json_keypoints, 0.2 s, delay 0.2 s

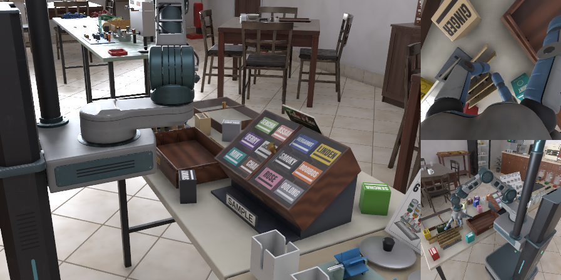R 377 392 90, 0 0 -100, -100 0 0, 12, tips 0 -16 158, 124 0 138, 0 16 157, -124 0 138. Base. Camera -165 -1065 594, 40 84 -37, 90 -43 1
{"arm": {"points": [377.5, 391.9, 210.2, 393.3, 392.2, 90.2, 361.1, 392.1, 90.3], "thumb": [0.0, -15.8, 157.7], "index": [123.7, 0.0, 138.2], "middle": [0.0, 15.5, 157.3], "ring": [-123.7, 0.0, 138.2]}, "base": [0.0, 0.0, 0.000]}

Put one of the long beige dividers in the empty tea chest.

{"arm": {"points": [382.4, 394.3, 196.5, 398.2, 394.7, 76.5, 366.0, 394.7, 76.5], "thumb": [0.0, -15.7, 157.7], "index": [123.8, 0.0, 138.1], "middle": [0.0, 15.4, 158.0], "ring": [-123.8, 0.0, 138.1]}, "base": [0.2, 0.0, 0.000]}
